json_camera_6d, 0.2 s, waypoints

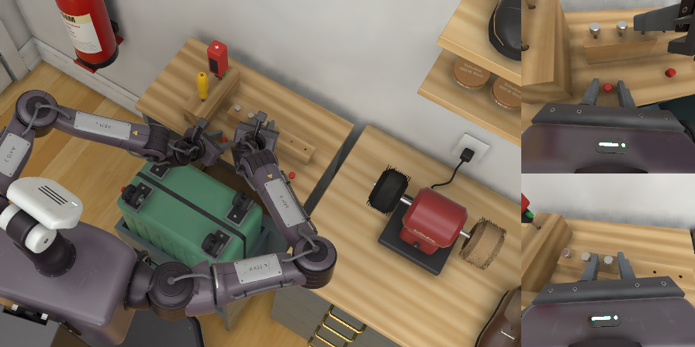R 10 -141 1723, 22 -48 85, 96 28 -9, 34. L -105 -98 1764, 55 -23 80, 68 68 -27, 34. Base. Camera 2448, 3 -41 -91
{"right": {"position": [0.010, -0.141, 1.723], "rotation": [0.192, -0.835, -0.515, 0.957, 0.276, -0.091], "gripper": 0.034}, "left": {"position": [-0.105, -0.098, 1.764], "rotation": [0.478, -0.700, -0.531, 0.684, 0.675, -0.275], "gripper": 0.034}, "base": [0.000, 0.000, 0.000]}

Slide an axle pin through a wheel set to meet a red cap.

{"right": {"position": [0.010, -0.142, 1.723], "rotation": [0.192, -0.835, -0.515, 0.957, 0.276, -0.090], "gripper": 0.000}, "left": {"position": [-0.105, -0.098, 1.764], "rotation": [0.478, -0.700, -0.530, 0.684, 0.675, -0.275], "gripper": 0.000}, "base": [0.000, 0.000, 0.000]}
